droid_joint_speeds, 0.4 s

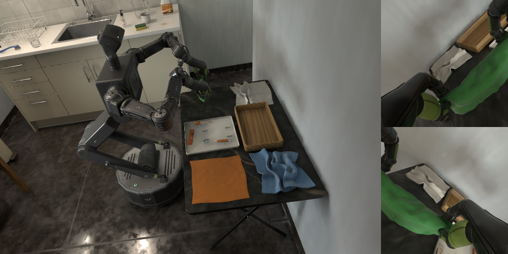R joints 87 37 -77 118 51 -88 71, 493 -86 129, 10 0 -99, 99 12 10, 3, tips 16 41 123, 23 58 125, 6 58 124, -10 43 56, -22 42 51. L joints 91 44 -82 120 55 -81 68, 492 122 129, 10 0 -100, -99 14 -10, 2, tips 16 -40 123, 24 -58 125, 6 -57 125, -11 -43 56, -22 -42 51. Torso joints 255. Base. Camera 547 -1335 1029, -10 74 -66, 99 0 -15

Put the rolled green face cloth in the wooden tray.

[0.01, 0.02, 0.03, -0.23, -0.06, 0.17, -0.21, 1.00, 0.000, 0.000, 0.000, 0.000, 0.000, 0.000, 0.000, 0.000, 0.000, 0.000, 0.000, 0.000, 0.000, 0.000, 0.000, 0.02, -0.15, 0.01, -0.28, -0.08, 0.10, -0.10, 1.00, 0.000, 0.000, 0.000, 0.000, 0.000, 0.000, 0.000, 0.000, 0.000, 0.000, 0.000, 0.000, 0.000, 0.000, 0.000, -0.001, 0.000, 0.000, 0.000]
